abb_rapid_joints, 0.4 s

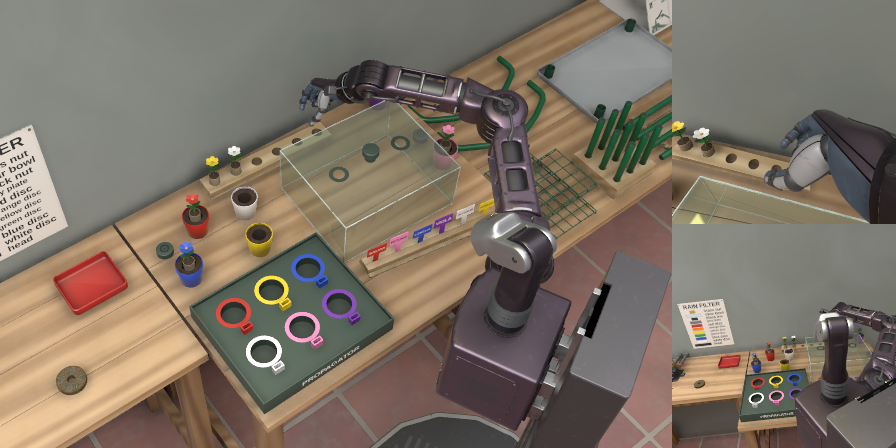R joints 115 65 -114 81 -98 48 -112, 611 -383 158, 30 38 -87, 79 -61 0, 22, tips 13 16 105, 13 63 105, 5 37 62, -8 34 56, -18 33 50. Torso joints 516. Base. Camera -3 774 1511, 25 -55 -80, -89 -46 3
MoveAbsJ [115.0,65.1,-114.1,80.7,-97.7,47.7,-112.0], vmax, fine, tool0;
g_MoveTo 21.9;
Set_thumb [12.6,15.5,104.9];
Set_index [12.7,63.5,105.3];
Set_middle [5.1,36.6,62.3];
Set_ring [-7.9,33.7,55.5];
Set_little [-18.2,33.0,49.5];
Set_torso [515.9];
Set_base [0.0,0.0,0.0];

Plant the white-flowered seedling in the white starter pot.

MoveAbsJ [107.1,42.6,-116.2,71.7,-114.7,55.4,-71.9], vmax, fine, tool0;
g_MoveTo 22.0;
Set_thumb [12.7,15.2,104.9];
Set_index [12.7,63.2,105.3];
Set_middle [4.8,36.7,61.6];
Set_ring [-8.0,33.6,55.5];
Set_little [-18.0,33.0,48.8];
Set_base [-0.3,-0.1,0.0];
